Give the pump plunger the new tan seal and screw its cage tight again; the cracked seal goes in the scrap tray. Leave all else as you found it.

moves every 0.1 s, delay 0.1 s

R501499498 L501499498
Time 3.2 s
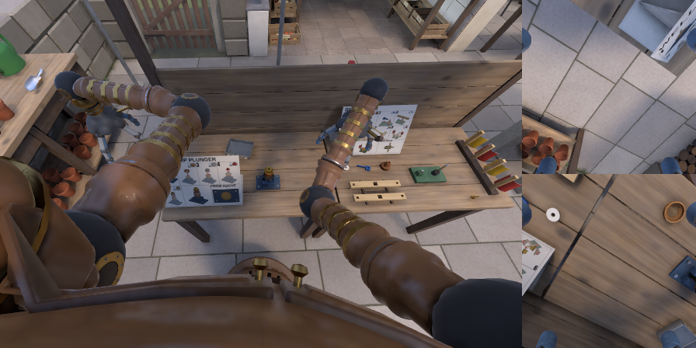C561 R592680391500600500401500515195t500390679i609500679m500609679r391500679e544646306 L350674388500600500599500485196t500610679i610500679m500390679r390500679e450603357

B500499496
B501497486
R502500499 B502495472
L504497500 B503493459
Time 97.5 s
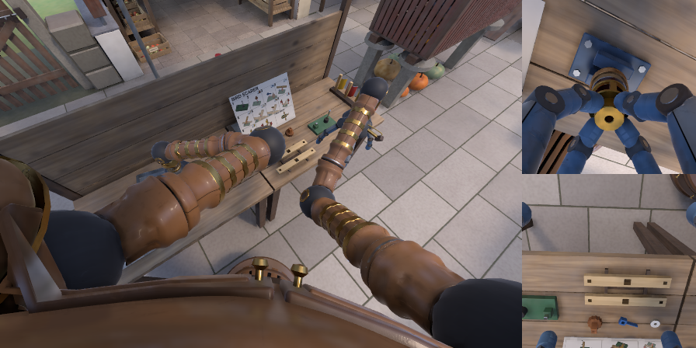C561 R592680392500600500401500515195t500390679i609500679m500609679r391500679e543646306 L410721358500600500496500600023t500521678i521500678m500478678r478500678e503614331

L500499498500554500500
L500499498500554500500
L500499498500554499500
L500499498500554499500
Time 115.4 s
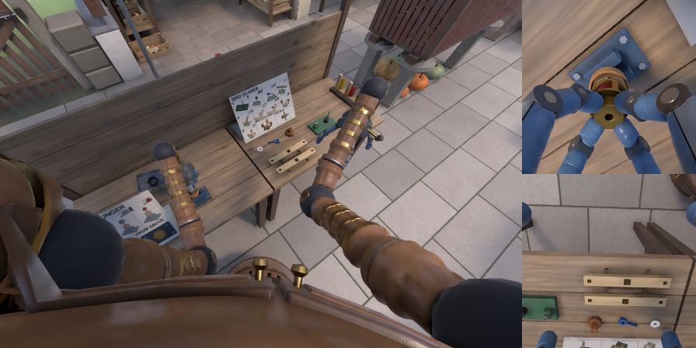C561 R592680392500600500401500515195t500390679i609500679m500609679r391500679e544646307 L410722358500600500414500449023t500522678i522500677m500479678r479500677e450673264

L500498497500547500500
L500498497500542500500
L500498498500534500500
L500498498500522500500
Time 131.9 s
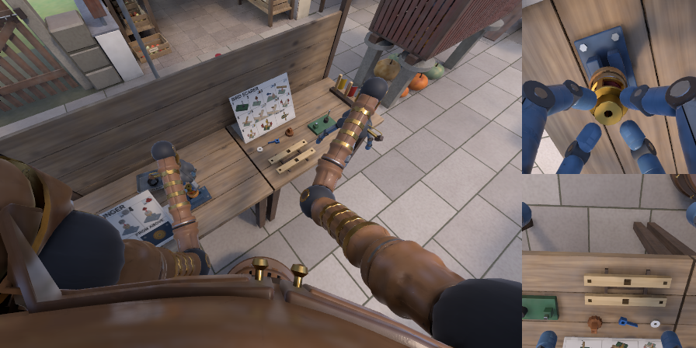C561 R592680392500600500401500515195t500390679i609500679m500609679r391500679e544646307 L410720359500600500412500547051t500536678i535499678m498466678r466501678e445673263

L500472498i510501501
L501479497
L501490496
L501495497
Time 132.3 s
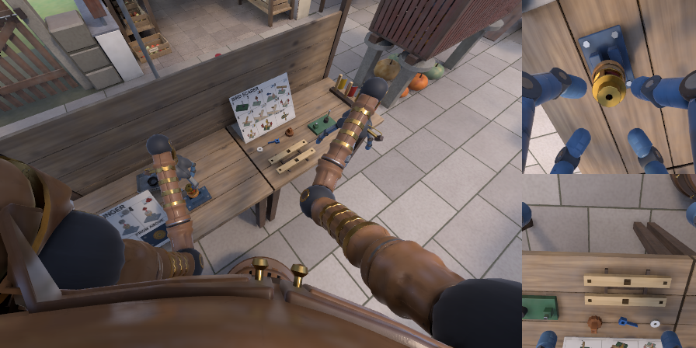C561 R592680392500600500401500515195t500390679i609500679m500609679r391500679e544646307 L410711358500600500412500547069t500544679i544500679m500456679r455500679e441673263

L501495497
L502495496
L502499492499500500500
L503502489e520500501
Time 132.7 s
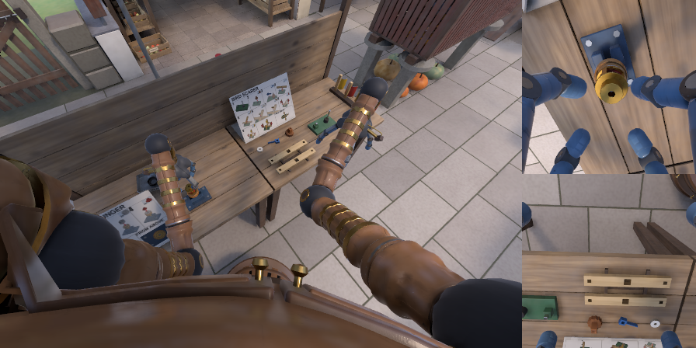C561 R592680392500600500401500515195t500390679i609500679m500609679r391500679e544646307 L410710357500600499412500547070t500544679i544500679m500455679r455500679e442673263

L504500490499500500500e530499506
L503496495e530497512
L501491502501500501500e529495518
L499488505e526494521
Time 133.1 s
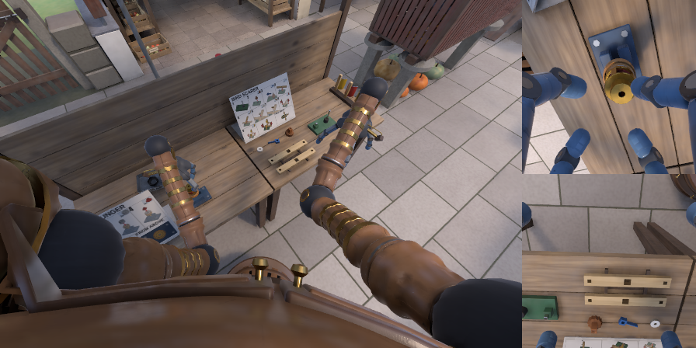C561 R592680392500600500401500515195t500390679i609500679m500609679r391500679e543646307 L411708355501600499412501547070t500544679i544500679m500455679r455500679e456672268

L499489502501500501500e520494517
L500493499e517495511
L501495497e516495509
L501495496e515495510
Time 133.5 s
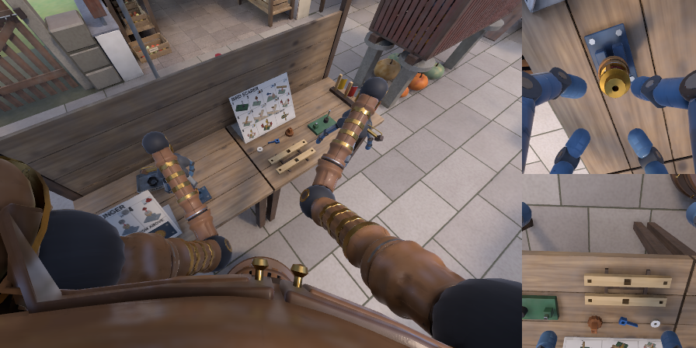C561 R592680392500600500401500515195t500390679i609500679m500609679r391500679e543646307 L411705356500600500412500547070t500544679i545500679m500455679r455500679e465669273

L501494495e517494510
L505487486e533489512
L509479474e549482512
L511479467e546482506
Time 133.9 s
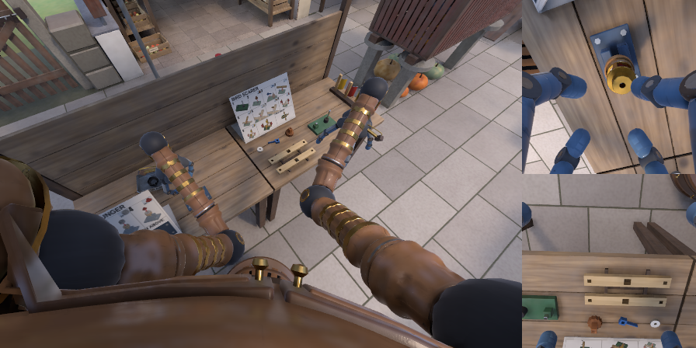C561 R592680392500600500401500515195t500390679i609500679m500609679r391500679e544646307 L412700350500600501412500547070t500544679i545500679m500455679r455500679e479664277

L511484468e535486500
L508489476e522491499
L504493485e511494500
L501497492
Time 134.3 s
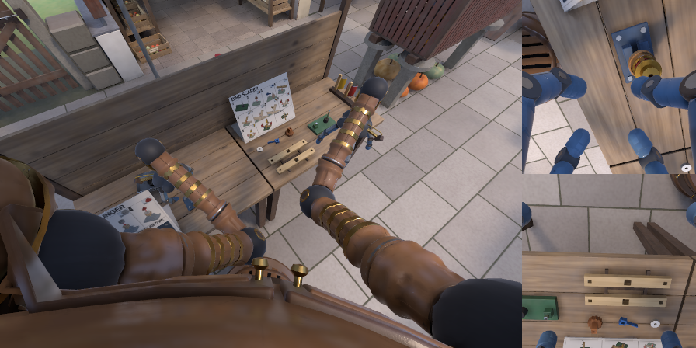C561 R592680392500600500401500515195t500390679i609500679m500609679r391500679e543646307 L415694340500600501412499547070t500544679i545500679m500455679r455500679e491660277

hold
hold
hold
hold
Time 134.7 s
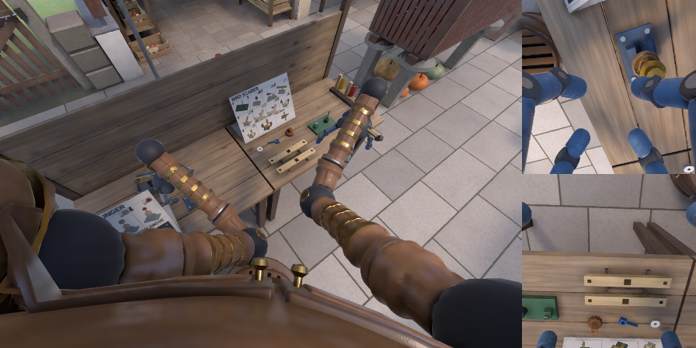C561 R592680392500600500401500515195t500390679i609500679m500609679r391500679e543646307 L416694339500600500412500547070t500544679i545500679m500455679r455500679e491660276

hold
hold
hold
hold
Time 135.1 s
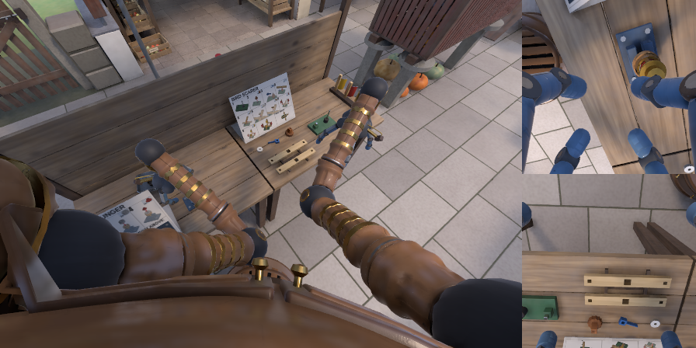C561 R592680392500600500401500515195t500390679i609500679m500609679r391500679e543646307 L416694339500600500412500547070t500544679i545500679m500455679r455500679e491660277

hold
hold
hold
hold
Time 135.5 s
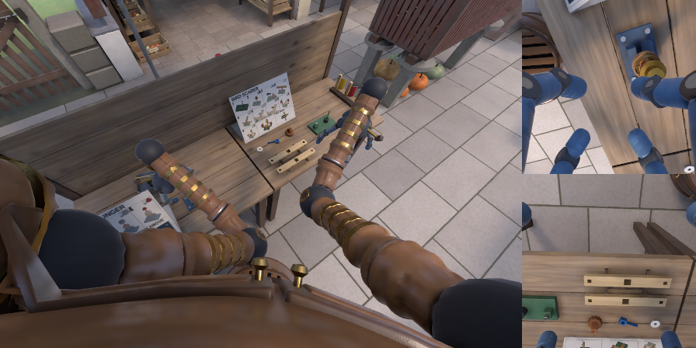C561 R592680392500600500401500515195t500390679i609500679m500609679r391500679e543646307 L416694339500600500412500547070t500544679i545500679m500455679r455500679e491660277

done
